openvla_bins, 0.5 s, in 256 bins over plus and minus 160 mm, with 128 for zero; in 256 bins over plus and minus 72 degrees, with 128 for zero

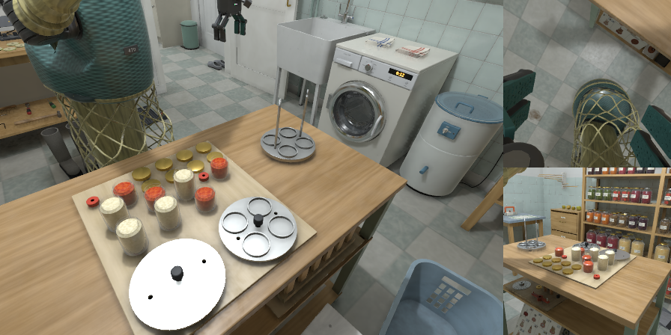R -84 -515 1067, -3 76 65, -58 52 -63, 112. Base. Camera 565, 3 -76 -65

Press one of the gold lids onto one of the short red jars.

112 208 87 128 134 132 138 128 128 128
